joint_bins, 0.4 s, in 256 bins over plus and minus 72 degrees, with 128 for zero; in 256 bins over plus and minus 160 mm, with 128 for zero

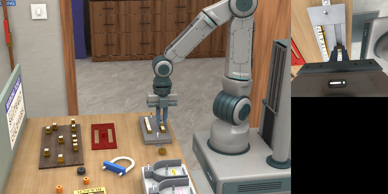R joints -31 -9 -40 143 -8 44 89, 315 -54 50, -1 0 -100, -100 2 1, 12. Torso joints 429. Base. Camera 578 1313 737, -13 -91 -39, -99 14 0

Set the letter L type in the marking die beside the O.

128 131 128 130 130 124 126 0 128 128 128 128
